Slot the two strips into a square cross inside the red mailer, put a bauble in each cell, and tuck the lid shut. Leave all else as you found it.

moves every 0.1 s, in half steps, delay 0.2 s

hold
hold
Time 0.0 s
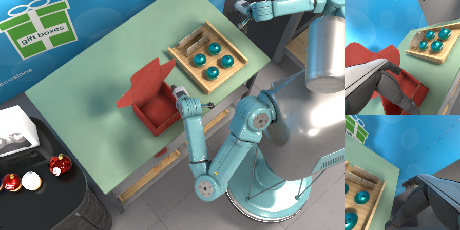C568 R572878503500600500462500592096t515488623i523605624m506606625e654833491 L512896416500600500538500408096t515512623i521394624m504394625e537870327

Ri501500500
Ri502500500m501500500
Rm502500500
Rm502500500
hold
Ri501500500
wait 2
B499504503
B495514511
B489528522
B484540532
B480549539
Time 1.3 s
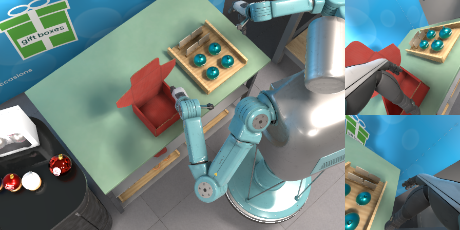C568 R566879500500600500460500591096t515488623i524605624m506606625e646833487 L508895411500600500541500409096t515512623i521394624m504394625e534870319

B478554543
B478554544
B479551542
B482545536
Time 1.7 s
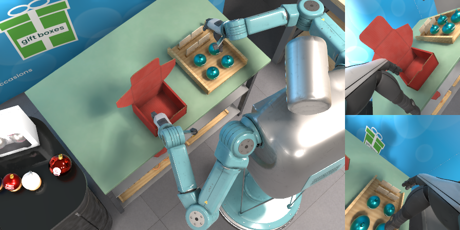C568 R536879473500600500449500586096t515488623i524605624m506606625e615833471 L489896378500600500551500414096t515512623i521394624m504394625e526870290

B486535528
B492522518
B497508508
hold
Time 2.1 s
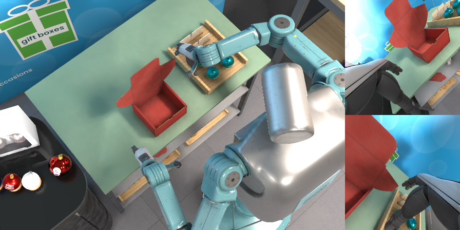C568 R513878449500600501440500580096t515488623i524605624m506606625e595833457 L476896350500600500560500420096t515512623i521394624m504394625e522870269

hold
hold
hold
hold
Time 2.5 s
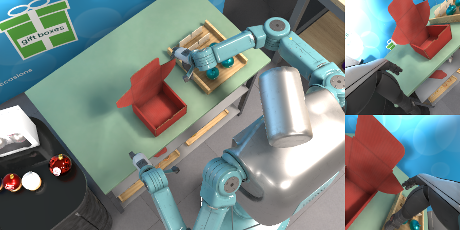C568 R512878448500600500440500580096t515488623i524605624m506606625e595833457 L476896349500600500560500420096t515512623i521394624m504394625e522870269

hold
hold
R503500495 B502500500
R508500490 B506500500
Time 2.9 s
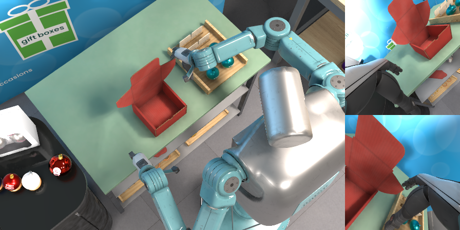C568 R512878448500600500440500580096t515488623i524605624m506606625e595833457 L476896349500600500560500420096t515512623i521394624m504394625e522870269

R511500487 B509500500
R512502482 B511500500
R513500480 B512500500
R514500484 B511500500
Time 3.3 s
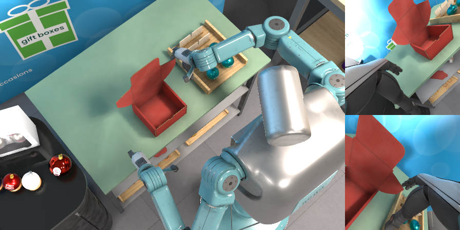C568 R512878448500600500440500580096t515488623i524605624m506606625e594833460 L474896351500600500560500420096t515512623i521394624m504394625e520870271

R510500489 B508500500
R506500492
hold
hold
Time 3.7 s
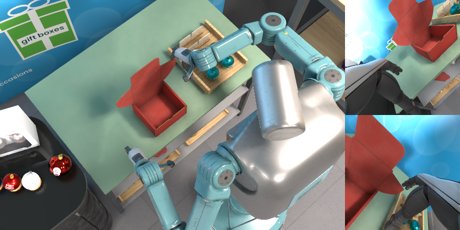C568 R512879449500600500440500580096t515488623i524605624m506606625e592834463 L472896354500600500560500420096t515512623i521394624m504394625e518870274

hold
hold
hold
R501502504i500498501 L503498503501500498500
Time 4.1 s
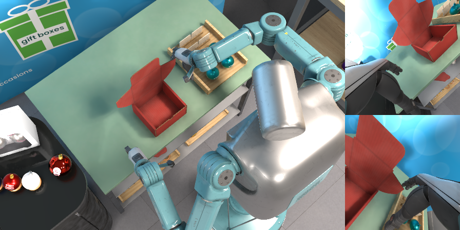C568 R512878448500600500440500580096t515488623i524605624m506606625e592834463 L472896354500600500560500420096t515512623i521394624m504394625e518870274

R508514523501500498500t500505501i500491501m500494500 L510494520508500492500t500494501i500506501m500506500
R519528547503498495500t500511501i500486501m500488500 L517488541514498484500t500489501i500511501m500512500
R526540568505498495500t500511501i500488500m500488500 L526482559520498476500t500489501i500512501m500512500
R531550579504496493500t500513500i500489500m500488500 L531480568523498471500t500488500i500512500m500512500
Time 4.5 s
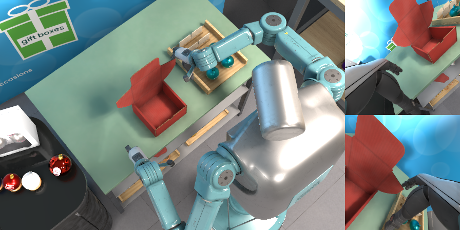C568 R513880451501600501440500580096t515491624i524600626m506603625e595834464 L473895357504600504560501420096t515509624i521398625m504397625e516871276

R533550584504496493500t500512500i500503500m500488500 L534480572525498469500t500488500i500511500m500512500
R535550584507498494500t500512500i500506500m500488500e541508516 L536480571525498469500t500488500i500511500m500512500
R534548582507498494500t500513500m500488500 L536480571527498470500t500487500i500511500m500512500
R532548582506496492500t500511500m500488500 L533482570527498470500t500489500i500511500m500512500
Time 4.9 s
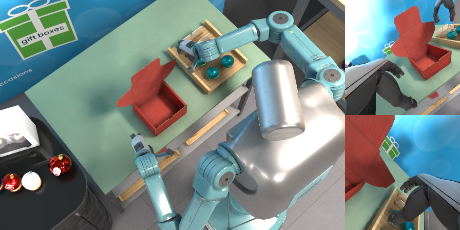C568 R520890468506600504438500578068t515506624i524592626m506587625e604838468 L480891372524595520562501421066t515494624i521414626m504413625e511876284

R533550584504496493500t500510500m500488500 L533482570527498468500t500490500i500512500m500512500
R533550584505498495500t500509500m500489500 L534482572525498469500t500491500i500511500m500511500
R533548584507498494500t500508500m500495500 L534482572525498471500t500492500i500506500m500505500
R532548581507498494500t500500499i500498500e513508501 L536482571525498471500t500497500i500503500m500503500
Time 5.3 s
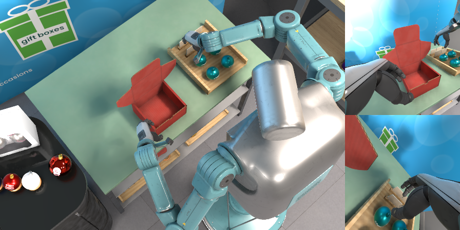C568 R527900485511599509436500577050t515519624i524596625m506572625e610840470 L488886388544582538563502423039t515481624i521428626m504428625e511883294

R527544571505498495500t501509498i500491501m500494498 L534484572527496468500t500497500e530534558
R522534558505498495500t500502500i500495500m500498500 L534484572527496468500t500497499i500504499m500503499e537534561
R513520534t500501501i500492500 L536484571525498471500t500498500i500501500m500501500
R505506511t499499501i500491499 L538482573525498471500
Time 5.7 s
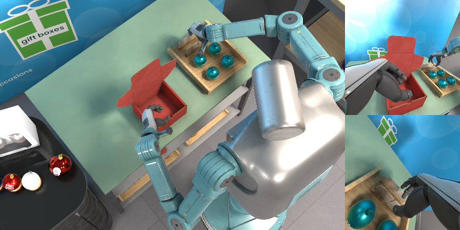C568 R532909500514598512435500576042t515524624i524593626m506568625e612842470 L495882401557565551565502424029t515476625i521432626m504432625e514888303

Ri500490499 L538484573525498471500
Ri500489500 L536484573525498471500e522510538
R500500500i500488500 L536484573525496471500e505504526
Ri500488500 L536486571525496469500e498502523
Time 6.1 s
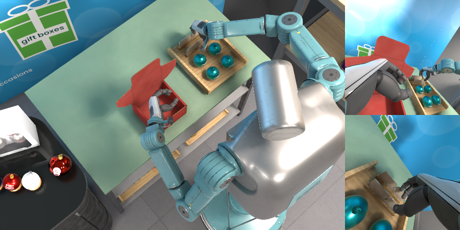C568 R534911505516598514435500576033t515526624i524582625m506567625e612842470 L503878417568541561566502425026t515474624i521433626m504433625e522893315

Rt501509498i500498500m500497499 L538486573527498468500e497504528
Rt502519495i499496499m500492497 L538486573525498469500e497502534
Rt500499500i500500501m500501500 L538486573525496471500e496500538
Ri500497500 L536484571525496471500e493500543
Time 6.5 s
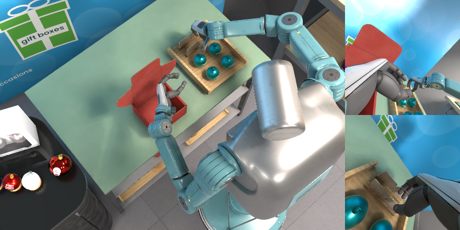C568 R534911505516598514435500576023t515530624i524571625m506565625e612842470 L511873435573509568568501427026t515474624i521433626m504433625e522894323

L531488562520496474500e492498541
L524492550515498479500e497498536
Ri500499500 L514496527510498489500e500498523
L505498509
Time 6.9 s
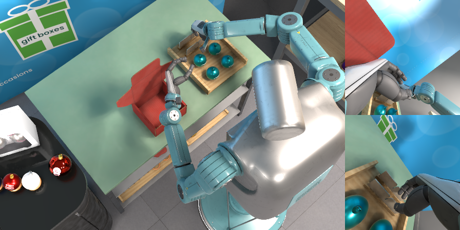C568 R534911505516598514435500576025t515528624i524568625m506567625e612842470 L518869449571483569570499428026t515474624i521433626m504433625e520893332

Rt500499500 L500500500500500500500
hold
hold
R502516499t500504500i500495500m500495500 L500500500
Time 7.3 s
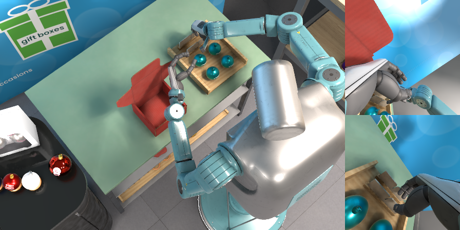C568 R534911505516598514435500576026t515527624i524567625m506567625e612842470 L519869452570479568570499428026t515474624i521433626m504433625e520893333

R504532499
R504540499i500495500m500495500
R504534501t500504500i500495500m500495500
R502522501i500495500m500495500
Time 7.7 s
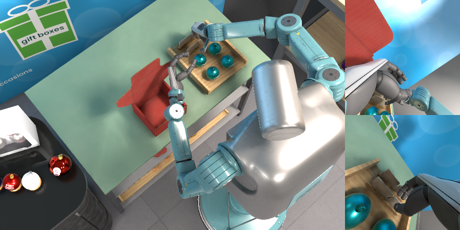C568 R535917504516598514435500576018t515530624i524563625m506562625e612845469 L519869452570479568570499428026t515474624i521433626m504433625e520893333

Rt500503500i500495500m500495500
Rt500504500i500495500m500495500
Ri500495500m500495500
Rt500504500i500495500m500495500
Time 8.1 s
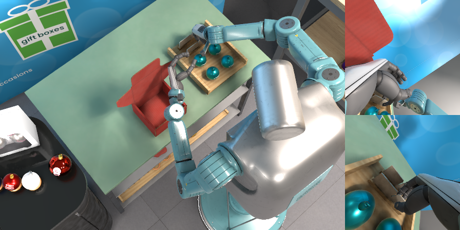C568 R535919505516598514435500576009t515533624i524558625m506557625e611847468 L519868452570479568570499428026t515474624i521433626m504433625e520893333

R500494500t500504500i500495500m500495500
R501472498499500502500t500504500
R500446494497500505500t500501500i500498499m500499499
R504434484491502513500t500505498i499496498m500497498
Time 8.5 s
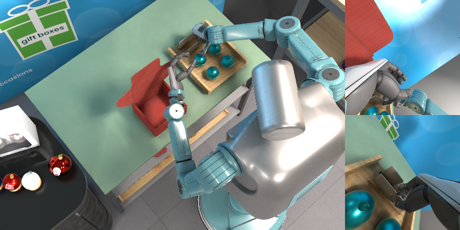C568 R535917504515598513434500576001t515537625i524553626m506552626e612846469 L519869452570479568570499428026t515474624i521433626m504433625e520893333

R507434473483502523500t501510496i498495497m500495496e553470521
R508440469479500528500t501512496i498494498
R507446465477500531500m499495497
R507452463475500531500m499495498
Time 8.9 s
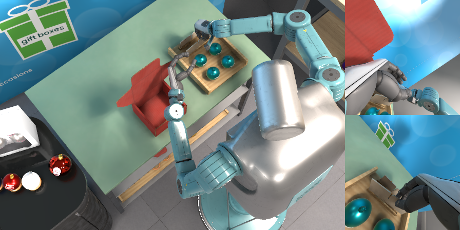C568 R535904499501600503435498576000t515538624i524552625m507552625e622840473 L519868452570479568570499428026t515474625i521433626m504433625e520893333

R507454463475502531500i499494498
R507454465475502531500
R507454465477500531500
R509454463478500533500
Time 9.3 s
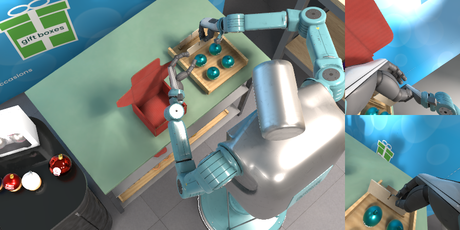C568 R536895492481598488436497577000t515538624i524552626m506552625e632839473 L519869452570479568570499428026t515474624i521433626m504433625e520893333

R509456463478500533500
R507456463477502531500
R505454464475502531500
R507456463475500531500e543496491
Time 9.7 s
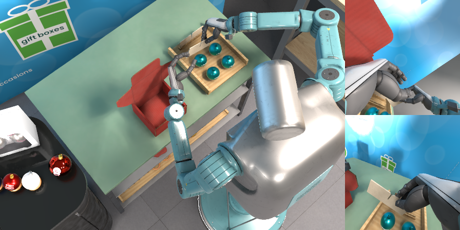C568 R537885484460588473437495578000t515538624i524551626m506552625e644840473 L519868452570479568570499428026t515474624i521433626m504433625e520893333

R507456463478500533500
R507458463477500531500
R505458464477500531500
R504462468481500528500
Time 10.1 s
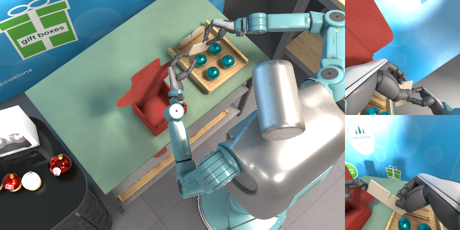C568 R538874474440568459439495579000t515538624i524552626m506551625e655840470 L519868452570479568570499428026t515474624i521433626m504433625e520893333

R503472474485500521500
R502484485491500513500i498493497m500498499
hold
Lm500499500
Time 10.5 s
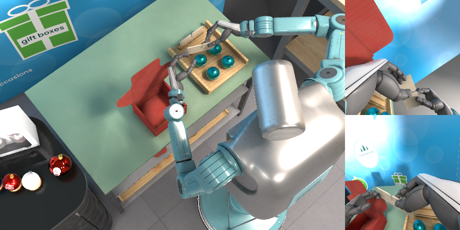C568 R538867469430553452441495580000t516537624i524552626m506550624e659842468 L519869452570479568570499428026t515474624i521433626m504433625e520893333

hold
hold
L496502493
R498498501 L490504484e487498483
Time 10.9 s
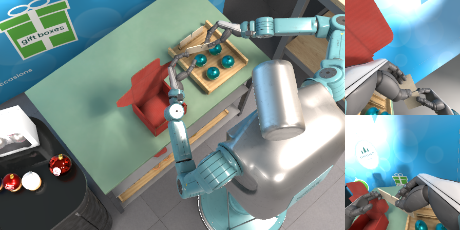C568 R538867469430553452441494580000t516537624i524552626m506550624e659842468 L519869452570479568570499428026t515474625i521433626m504433625e520893333

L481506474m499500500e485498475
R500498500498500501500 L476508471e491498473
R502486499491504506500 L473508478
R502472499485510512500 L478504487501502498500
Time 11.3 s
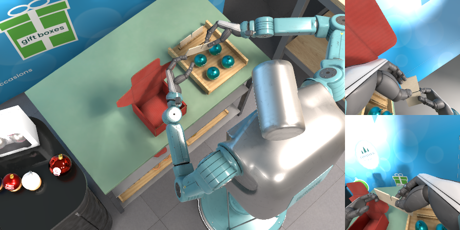C568 R538866469430552451441495580000t515538624i524551625m506551625e659842468 L516870447570480568570499428026t515474625i521433626m504433625e518893328

R502462499479514516500 L489498499501504489500m501500500
R502454499476516519500 L500492508503508479500e499500513
R501456496472516520500 L508486514503512472500e499500521
R497464490472516520500 L510482516504512470500e495498522
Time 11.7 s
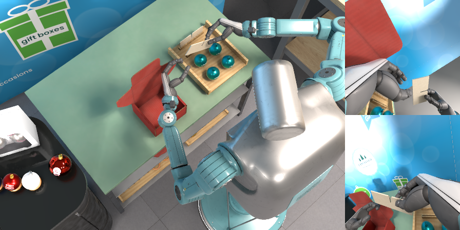C568 R538858469421538452448500586000t515538624i524551625m506552625e661845466 L513869446570473566567495426026t515474625i521433626m504433625e518893329

R494474485473516522500 L508480514504512468500e493498519
R491480482475516521500 L507478513504512468500e494498518
R488486478475518521500 L507474511504514468500e501498520
R488490478474518519500 L507470511504514470500
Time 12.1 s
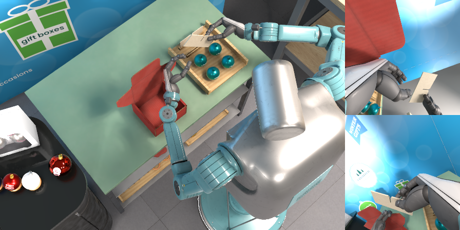C568 R537851466412516456458511590000t515538624i524551625m506552625e661856461 L515865449568455558558483420026t515474625i521433626m504433625e517893333

R490494480476514517500 L505472509503510474500
R492496484483510515500 L503478505501508481500
R495498491490506509500 L502488501501504489500
Re497508495
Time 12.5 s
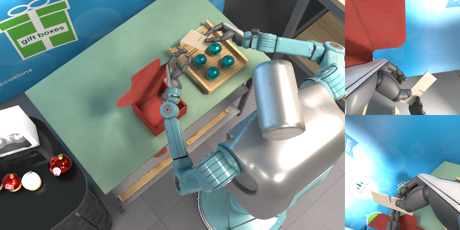C568 R535849463407500464465521591000t515538624i524551625m506552625e657867454 L516859450563443552548476416026t515474625i521433626m504433625e518892336

hold
hold
hold
L502492506497504505500t500494500i500506500m500505500
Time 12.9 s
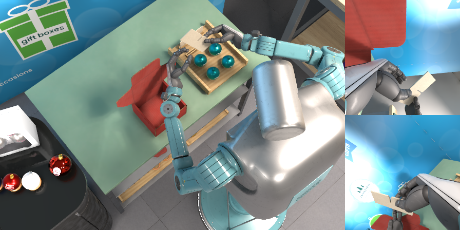C568 R534849462406497466466523591000t515538624i524551625m506552625e656871451 L516858450562440551546475415026t515474625i521433626m504433625e518892336

L501484510495510512500
L502478514493512514500i500506500m500505500
L507478517493510512500t500495500i500506500m500505500
L518476520496506507500t500495500i500506500m500505500
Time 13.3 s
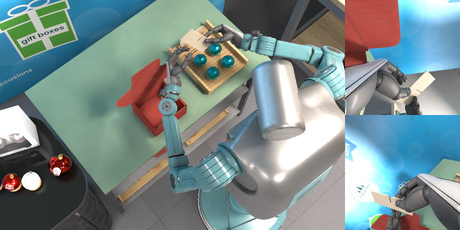C568 R534849462406497466466523591000t515538624i524551625m506552625e656870452 L516855452568446549543475413016t515469625i521439626m504437625e510890338

L525478518t500495500i500507500m500505500
L520486511t500495500i500507500m500505500
Lt500495500i500506499m500505500
Lt500495500i500504499m500505500
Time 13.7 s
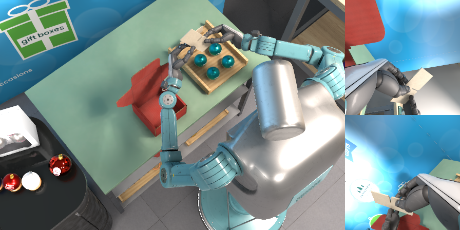C568 R535849462406497466466523591000t515538624i524551625m506552625e656870452 L520851455571449548542475413004t516463625i521446626m504443625e504887341

Lt500499499i500504499m500503500
Lt500494498i499506498m500500499
Rt502511496 Lt501490496i499509497m500501498
Lt501486495i499510496m500502498
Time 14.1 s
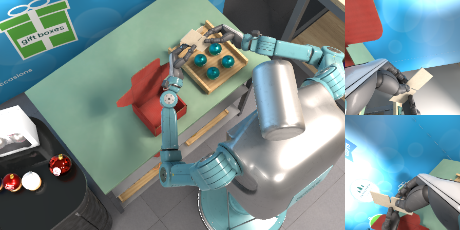C568 R534849462406497465466523591000t515538624i524551625m506552625e656870452 L520851455571449548542475413000t515462625i521447626m504446626e504887341

hold
Lm500503499
Rt501506498i499497499m500497499
Rt500500501i499500500m500499500 L501500502
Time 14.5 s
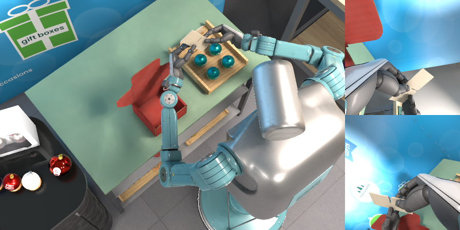C568 R534849462406497465466523591000t515539624i524551625m506553625e656870452 L521851455571449548542475413000t515461624i522449626m504446625e504887341

R502500499t500499500i500501500m500501500
Rt500499500i500502500m500502500
R514502505t500498499i500503499m500503499 L491508490501500504500
R537502515t500497500i500503500m500503500 L472520474502502508500
R546512527505498495500t500492500i500511500m500510500 L463526462504506515500
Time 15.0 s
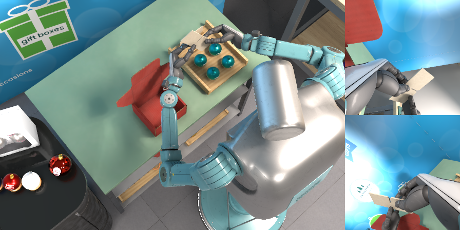C568 R535849462406497465466523591002t515537624i524553625m507554626e656870451 L521851456571449548542475413000t515461624i522449626m504446625e504887341

R536530540512494484500t500490500i500513500m500512500 L470524456507508525500
R516548552519490476500t500493500m500509500 L478520456508510531500
R498554556522488473500 L482518457507512535500
R490556554523488471500 L485514459508512537500
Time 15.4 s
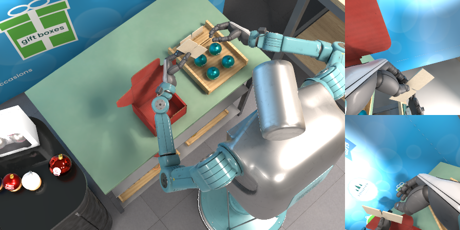C568 R542852467407503464465521591017t515530624i524562625m507563625e665862454 L515856448578456545541482411000t515461624i522449626m504446625e504888336

R487556553523488469500 L487512458509512535500
R487558553523488469500e468438544 L487514460509512535500
R487558553523486471500e461442541 L483514461509512535500
R485558554525486471500 L480514464509514535500
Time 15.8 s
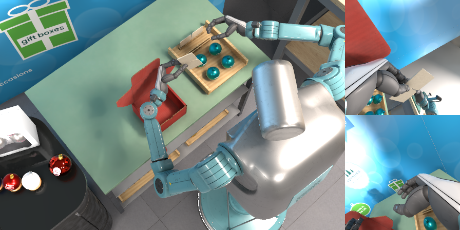C568 R540866480415530458460512591026t515526624i524567625m507567625e662846465 L512861438591478535535499406000t515461624i522449626m504446625e498885331

R485558552525488469500 L478514464507514535500
R485558552525488469500 L477514467508512537500
R484558550523488469500 L477514467510512537500
R484558550523486469500 L473516470509512535500
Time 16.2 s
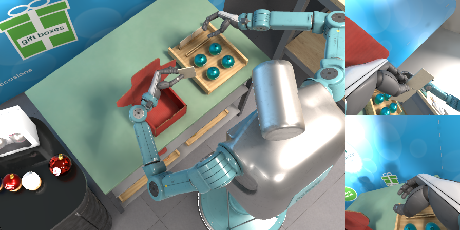C568 R538880491428555458453506588026t515526624i524567625m507567625e651838471 L509864430597501526525512404000t515461624i522449626m504446625e492881328

R484558550525486469500 L472516472509512535500
R485558552525488471500 L471516475507512535500
R484560550525488471500 L469516475507512535500
R484560550523488471500 L467516476509512535500
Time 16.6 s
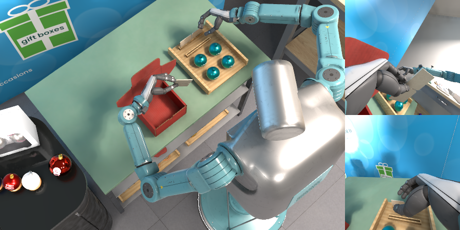C568 R535892501446575463445502584026t515526624i524567625m507567625e638837474 L503869423595525518513523404000t515461624i522449626m504446625e487877327

R482562550523488469500 L467516476509512535500
R484558548523488471500 L467516476508512537500
R487550543522490475500 L467518476508512537500
R492536531516492483500 L467518476507514535500
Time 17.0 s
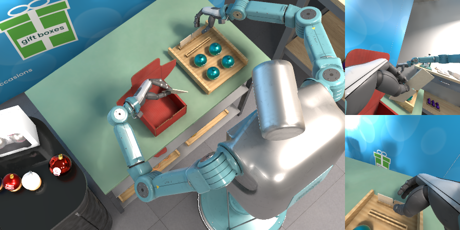C568 R532906512466590472438501579026t515526624i524567625m507567625e622841472 L496873418587548513497530405000t515461624i522449626m504446625e482873327

R496518516508496492500 L469518475507512535500t503488496
L469516475509512535500
L469518475509512535500e482478486
L469518475507512535500
